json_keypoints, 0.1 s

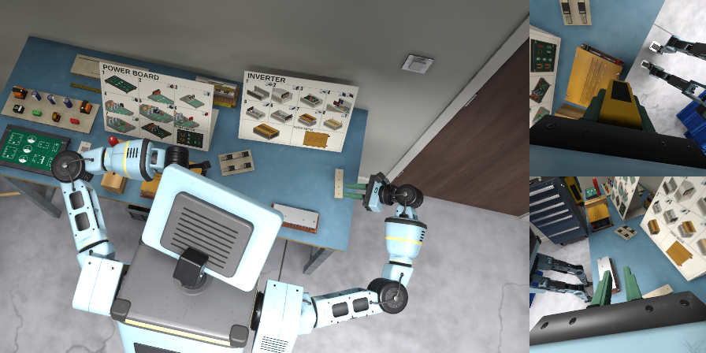R 500 -406 260, 11 81 -57, 99 -12 1, 21. L 407 142 235, 0 2 -100, -98 -18 0, 42. Base. Camera -60 -144 1738, 35 1 -94, 20 -98 6
{"right": {"points": [487.7, -503.7, 328.8, 480.2, -403.5, 260.0, 520.7, -408.6, 260.3]}, "left": {"points": [407.6, 139.5, 355.3, 376.8, 136.4, 235.3, 437.6, 147.6, 235.3]}, "base": [0.0, 0.0, 0.000]}

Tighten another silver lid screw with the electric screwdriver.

{"right": {"points": [488.1, -503.6, 329.1, 480.5, -403.4, 260.4, 521.1, -408.5, 260.7]}, "left": {"points": [407.3, 139.6, 349.3, 380.8, 137.3, 229.4, 431.8, 146.6, 229.2]}}
